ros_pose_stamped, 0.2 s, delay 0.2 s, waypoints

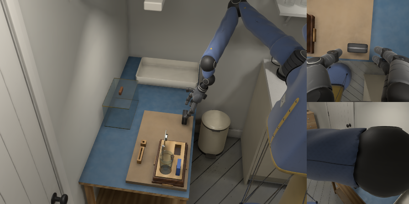R 585 -337 134, 34 0 -94, 2 -100 1, 91, tips 0 -57 177, 15 56 178, -15 56 178. Base. Camera 577 1145 1463, 12 -75 -66, -99 -17 2
pose: {position: {x: 0.5851, y: -0.3369, z: 0.1339}, orientation: {x: 0.985, y: 0.010, z: 0.174, w: 0.001}}
gripper: {position: 0.0906}
thumb: {thumb_x: 0.0000, thumb_y: -0.0572, thumb_z: 0.1768}
index: {index_x: 0.0152, index_y: 0.0559, index_z: 0.1782}
middle: {middle_x: -0.0152, middle_y: 0.0559, middle_z: 0.1782}
base: {forward: 0.0000, left: 0.0000, turn_left: 0.000}

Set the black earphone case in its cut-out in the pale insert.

pose: {position: {x: 0.5859, y: -0.3354, z: 0.1333}, orientation: {x: 0.985, y: 0.009, z: 0.174, w: 0.001}}
gripper: {position: 0.0912}
thumb: {thumb_x: 0.0000, thumb_y: -0.0575, thumb_z: 0.1768}
index: {index_x: 0.0152, index_y: 0.0562, index_z: 0.1782}
middle: {middle_x: -0.0152, middle_y: 0.0563, middle_z: 0.1782}
base: {forward: -0.0002, left: 0.0002, turn_left: 0.001}
